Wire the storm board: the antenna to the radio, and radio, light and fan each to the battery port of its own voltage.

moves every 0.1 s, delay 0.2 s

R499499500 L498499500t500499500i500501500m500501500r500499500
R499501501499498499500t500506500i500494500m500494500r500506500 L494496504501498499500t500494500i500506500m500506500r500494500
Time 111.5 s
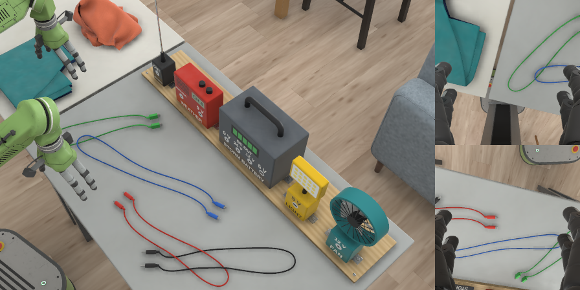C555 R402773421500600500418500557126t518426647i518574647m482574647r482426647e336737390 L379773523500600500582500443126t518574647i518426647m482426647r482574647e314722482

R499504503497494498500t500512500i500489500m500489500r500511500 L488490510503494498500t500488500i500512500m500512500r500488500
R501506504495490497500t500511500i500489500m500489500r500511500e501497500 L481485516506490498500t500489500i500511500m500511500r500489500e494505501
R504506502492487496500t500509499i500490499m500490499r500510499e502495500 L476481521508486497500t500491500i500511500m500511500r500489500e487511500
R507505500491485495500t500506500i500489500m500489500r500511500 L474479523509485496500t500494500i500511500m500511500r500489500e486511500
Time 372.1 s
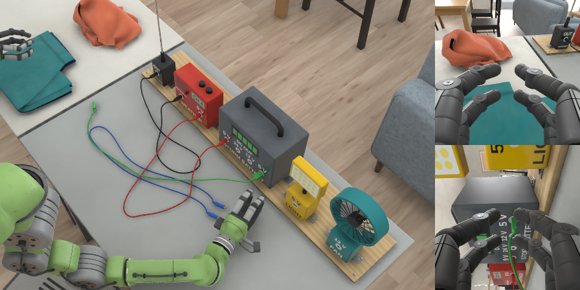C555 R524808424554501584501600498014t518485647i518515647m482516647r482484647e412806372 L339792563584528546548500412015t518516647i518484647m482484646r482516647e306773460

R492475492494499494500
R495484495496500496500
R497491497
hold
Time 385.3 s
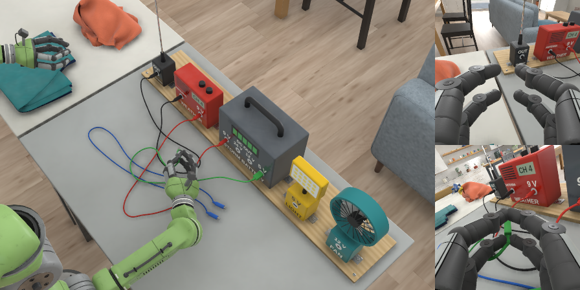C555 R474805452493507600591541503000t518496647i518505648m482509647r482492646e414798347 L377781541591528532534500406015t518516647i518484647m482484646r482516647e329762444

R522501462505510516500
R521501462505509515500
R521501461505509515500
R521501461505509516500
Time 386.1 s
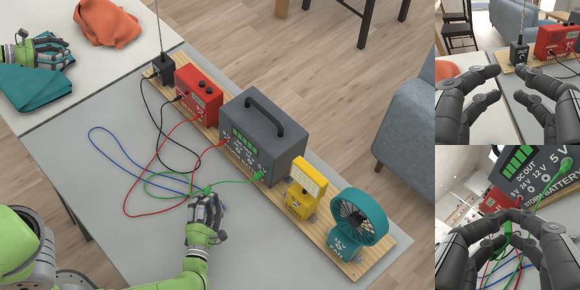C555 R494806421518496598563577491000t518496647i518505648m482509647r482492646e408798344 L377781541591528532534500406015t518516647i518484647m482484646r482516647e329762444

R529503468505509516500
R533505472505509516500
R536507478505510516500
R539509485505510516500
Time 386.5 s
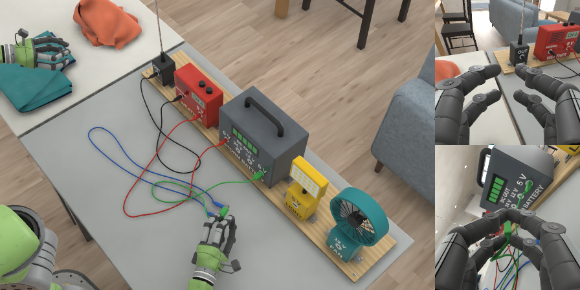C555 R507807404534496594538592490000t518496647i518505648m482509647r482492646e411797344 L376781541591528532534500406015t518516647i518484647m482484646r482516647e329762444

R541510492505510516500
R542510499505510516500
R541509508504509514500
R537507514503507512500
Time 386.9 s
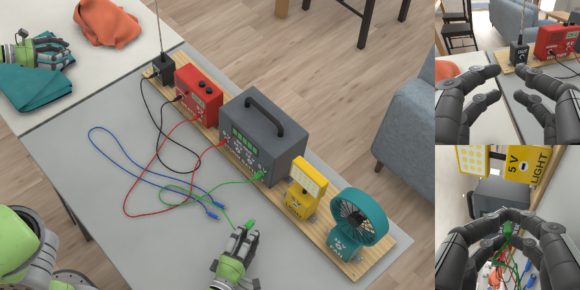C555 R525811399548498588513599495000t518496647i518505648m482509647r482492646e421797344 L377781541591528532534500406015t518516647i518484647m482484646r482516647e329762444

R527505514501505508500
R517503512
R507500507
R501499502
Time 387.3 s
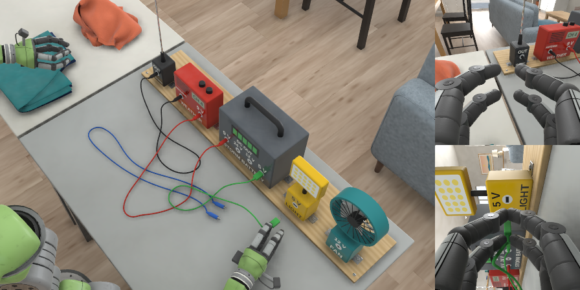C555 R539814403555502584498600498000t518496647i518505648m482509647r482492646e429795345 L377781541590528532534500406015t518516647i518484647m482484646r482516647e329762444

hold
hold
hold
hold
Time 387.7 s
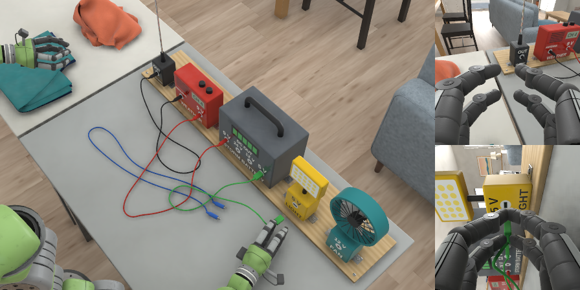C555 R541815405556503583498600498000t518496647i518505648m482509647r482492646e431795346 L377781541591528532534500406015t518516647i518484647m482484646r482516647e329762444

hold
Re502495500 Le500501500
hold
hold
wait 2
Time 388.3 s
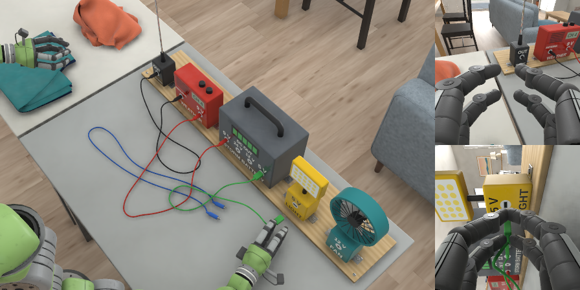C555 R541815405556503583498600498000t518496647i518505648m482509647r482492646e432794346 L377781541591528532534500406015t518516647i518484647m482484646r482516647e329763444

R498499499502500501500
R497499499503500501500
R498499500503500501500
R500499501503499501500
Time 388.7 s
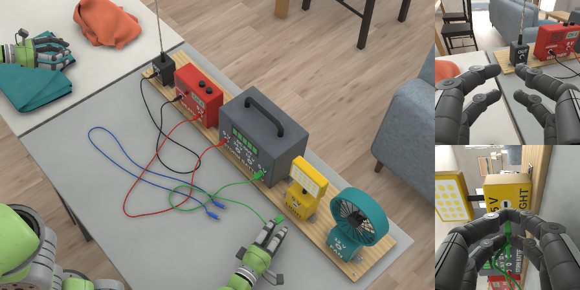C555 R540815405556502583497600500000t518496647i518505648m482509647r482492646e431794346 L377781541591528532534500406015t518516647i518484647m482484646r482516647e329763444

hold
R500500499501500501500
R499500499
hold
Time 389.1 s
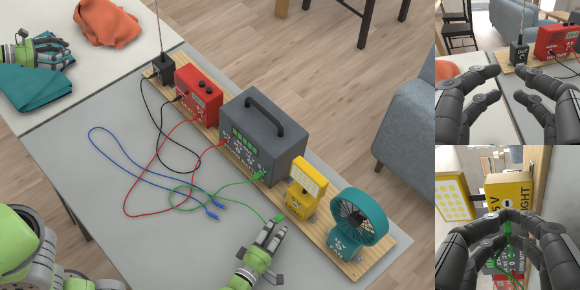C555 R540815406555500584496600503000t518496647i518505648m482509647r482492646e432794346 L377781541590528532534500406015t518516647i518484647m482484646r482516647e329763444

hold
hold
hold
R499500500
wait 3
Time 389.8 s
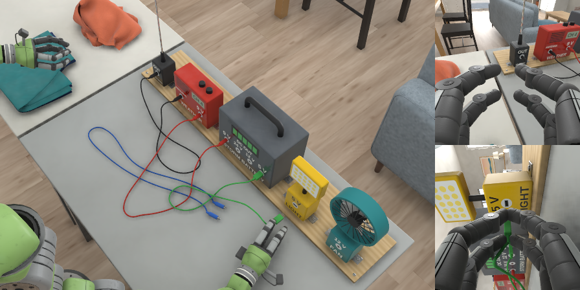C555 R540815406555500583495600503000t518496647i518505648m482509647r482492646e432794346 L377781541591528532534500406015t518516647i518484647m482484646r482516647e329763444

R507499506500500499500t500528481i500459468m500459471r500540472
R514498512t500530480i500457466m500457469r500541470
R517498513i500457465m500457468r500541469
R515500511499500500500
R511499509t500530479
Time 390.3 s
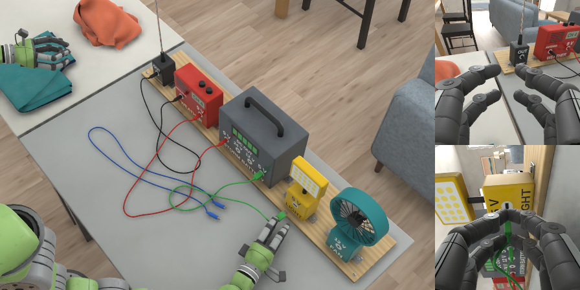C555 R544815409555500584496600503000t518496646i518505648m482509647r482493646e437793348 L377781541591528532534500406015t518516647i518484647m482484646r482516647e329763444

R508498507
R506498505
R504499504
R503499502r500541469
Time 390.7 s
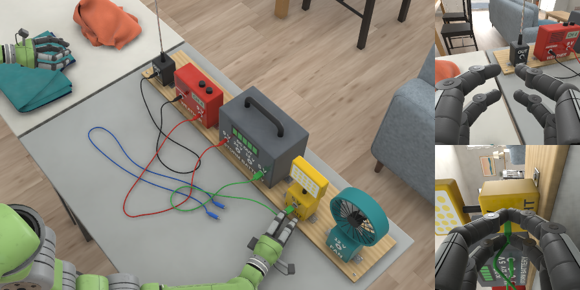C555 R549815413555500584496600502000t518496646i518505648m482509647r482493646e441792349 L377781541590528532534500406015t518516647i518484647m482484646r482516647e329763444

hold
Rt500529480r500540470
hold
hold
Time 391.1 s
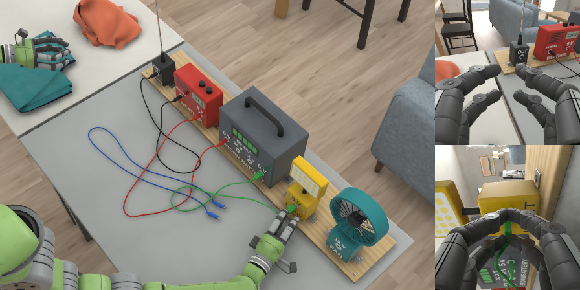C555 R549815414555501584496600502000t518496646i518505648m482507646r482494646e443791349 L376781541591528532534500406015t518516647i518484647m482484646r482516647e329763444

R503499503
R505499504
R507498505
R508498506
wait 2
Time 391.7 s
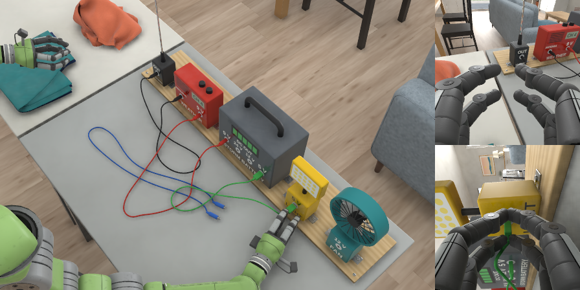C555 R550815414554501584496600502000t518496646i518505648m482507646r482494646e444791350 L376781541591528532534500406015t518516647i518484647m482484646r482516647e329763444

R506498505
R507498506
R508498506
R508498506
Rm500459469
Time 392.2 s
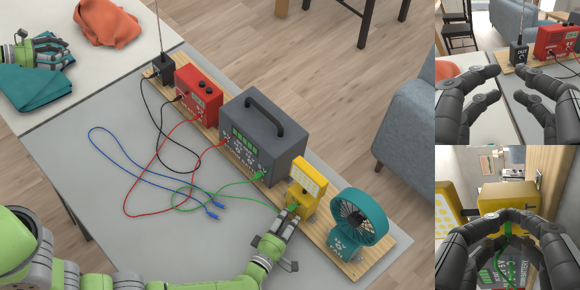C555 R550815414554501584496600501000t518496646i518505648m482507646r482494646e445790350 L376781540591528532534500406015t518516647i518484647m482484646r482516647e329763444

hold
hold
R505499504
R503499503
R501499501
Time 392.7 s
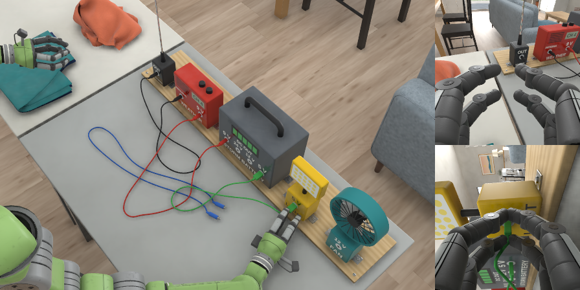C555 R550815414554501584496600501000t518496646i518505648m482507646r482494646e445790350 L376781541591528532534500406015t518516647i518484647m482484646r482516647e329763444

R500499500
R499499500
R499499500
hold
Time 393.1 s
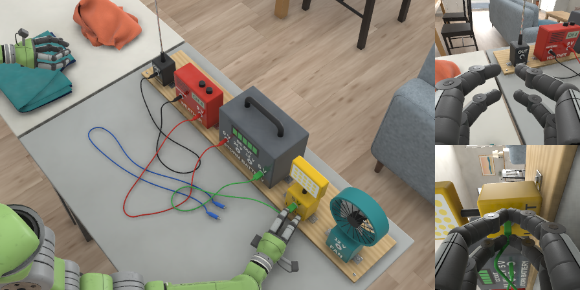C555 R550815414555501584496600502000t518496646i518505648m482507646r482494646e444791350 L377781541590528532534500406015t518516647i518484647m482484646r482516647e329763444

hold
Rt500526483i500460470m500462473r500537474
Rt500512492i500478485m500478487r500521488
Rt500495499i500501497m500500498r500499499
Rt500489500i500510499m500508500r500491500
R499500499m500509500r500490501
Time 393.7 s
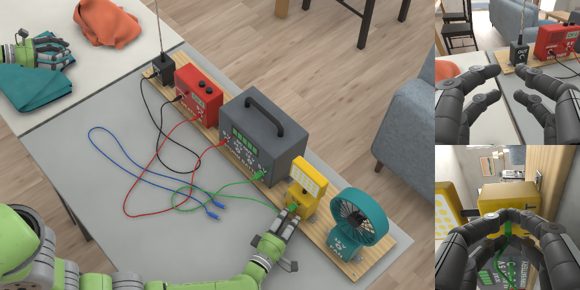C555 R550814414555501584496600502000t518495646i518505647m482507646r482493646e443791350 L377781541590528532534500406015t518516647i518484647m482484646r482516647e329763444

Ri500508501m500508500r500492500
Rm500503501r500497501
hold
Rm500499500r500501500
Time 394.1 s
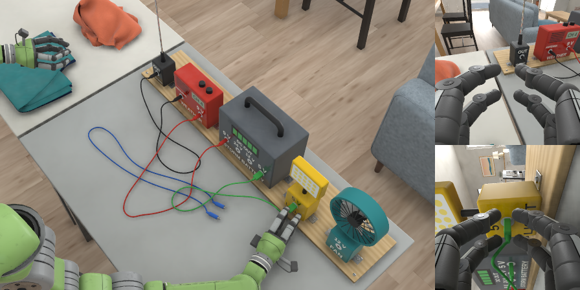C555 R550815414555501584496600502014t518485646i518515646m482517646r482483646e443791350 L377781541591528532534500406015t518516647i518484647m482484646r482516647e328763444

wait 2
R503499487500502500500
R507499473500505500500
R509496461500507500500
R509492455500508500500
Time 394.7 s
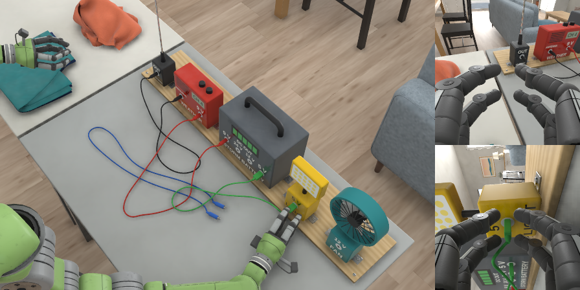C555 R551815411557501582496600502015t518485646i518515646m482516647r482484647e443791348 L377781541591528532534500406015t518516647i518484647m482484646r482516647e328763444

R503482455500509499500
R495471461500509499500
R489463476500509497500
R486461492499509494500
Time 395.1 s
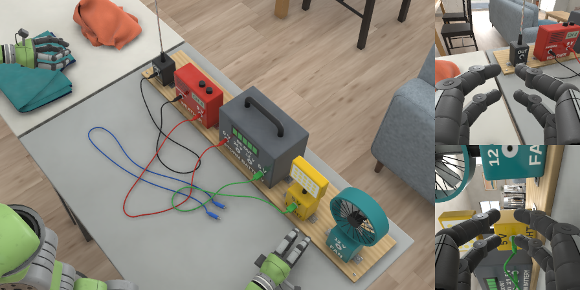C555 R555811394565501576497600502015t518485646i518515646m482516646r482484647e439792344 L377781541591528532534500406015t518516647i518484647m482484646r482516647e328763444

R488470505498511491500
R491481513496513489500
R492490517494514489500
R492496518493514490500
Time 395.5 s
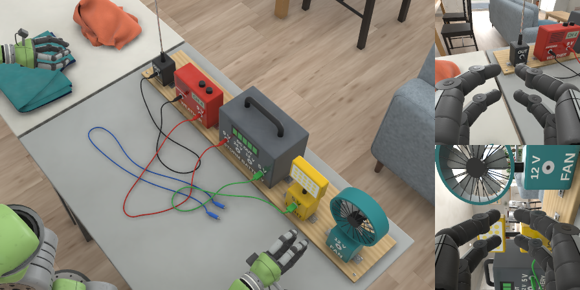C555 R550795389577496563507600499015t518485646i518515646m482516646r482484647e423793345 L376781541591528532534500406015t518516647i518484647m482484646r482516647e329763444

R492500518491513492500
R492502518489513494500
R492503518488513495500
R492503518487513496500
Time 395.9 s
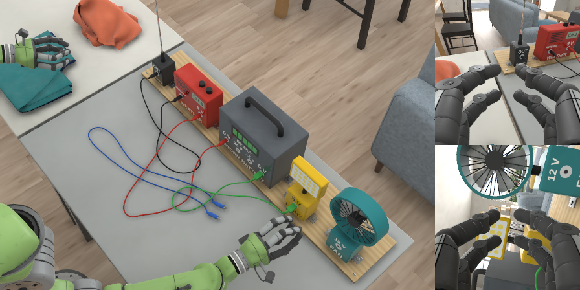C555 R547793397587492548518597483015t518485646i518515646m482516646r482484647e417795347 L377781541590528532534500406015t518516647i518484647m482484646r482516647e329763444

R491502517487512496500e498501504
R490502516487512497500
R490502515486512498500
R489500514486512498500
